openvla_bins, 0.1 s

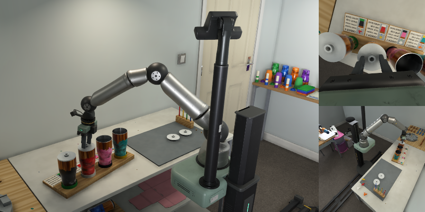R -368 191 1576, -15 90 41, 33 -35 88, 40. Base. Camera 986, 2 -93 -38

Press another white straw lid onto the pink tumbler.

133 116 128 128 129 128 93 128 128 128
